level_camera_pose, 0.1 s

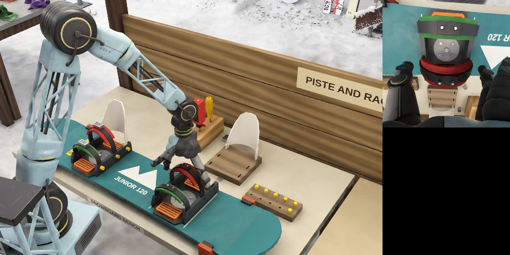R -85 1078 1234, -2 100 -3, -79 0 61, 152, tips 0 -92 176, 30 123 158, 0 90 178, -30 124 157. Base. Camera 1239, -4 58 81, 100 6 0
R479770558498600497421500561152t500500500i500500500m500500500r500500500 B500500500

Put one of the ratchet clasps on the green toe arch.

R479760559498600497421500561152t500499500i500501499
